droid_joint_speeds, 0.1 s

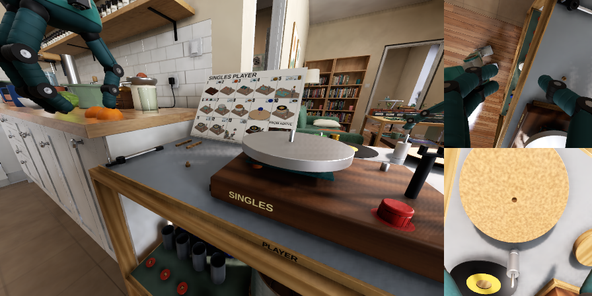R joints 87 85 -65 57 -82 88 -7, 541 -568 83, 0 2 -100, -100 -1 0, 126, tips 0 -98 129, 12 97 132, -12 96 133. L joints 107 77 -63 122 -75 95 55, 416 196 175, 0 0 -100, 96 -28 0, 50, tips 0 34 145, 12 -33 147, -12 -32 147. Torso joints 407. Base. Head 0 19. Camera 192 0 178, 95 0 -32, 0 -100 0

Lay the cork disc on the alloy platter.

[-0.06, -0.20, -0.02, -0.47, -0.02, -0.08, -0.31, 0.00, 0.000, 0.000, 0.000, 0.000, 0.000, 0.000, 0.000, 0.000, 0.000, 0.00, -0.01, 0.00, -0.01, 0.00, 0.00, 0.00, 0.60, 0.000, 0.000, 0.000, 0.000, 0.000, 0.000, 0.000, 0.000, 0.000, 0.000, 0.000, 0.000, 0.00, 0.00, 0.00]
